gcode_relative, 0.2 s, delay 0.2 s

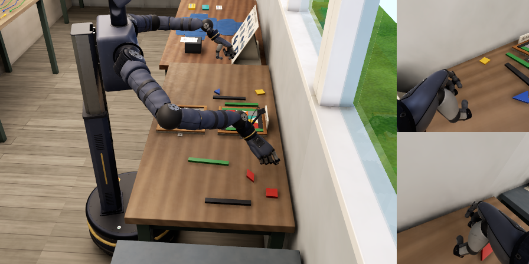R 590 -522 46, 34 11 -94, 40 -92 4, 31, tips 16 15 108, 16 79 108, 6 44 74, -10 40 66, -21 39 60. L 621 301 113, -5 -33 -94, -97 25 -4, 19, tips 17 -23 106, 17 -70 108, 6 -44 74, -10 -40 66, -22 -39 59. Base. Camera 44 -1705 1095, 17 80 -58, 98 -20 0

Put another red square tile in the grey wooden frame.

T1 G91 G1 X-10.8 Y-47.4 Z-4.8 A-0.3 B-0.1 C-12.9 S31.7
T2 G91 G1 X0.0 Y0.0 Z0.0 A0.0 B0.0 C0.0 S19.6
